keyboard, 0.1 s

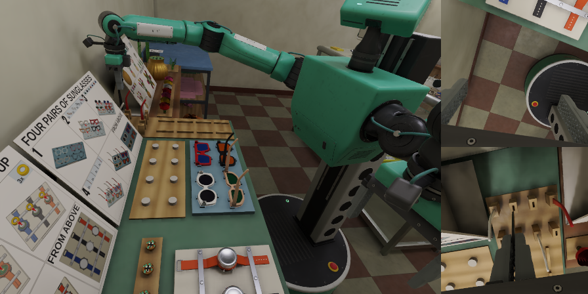R -344 346 850, 0 100 1, -12 -1 99, 3. L 292 301 216, 0 100 0, -30 0 95, 110. Base. Camera 524, 6 57 82, 99 -11 0

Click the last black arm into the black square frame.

R> d1 r21 x3
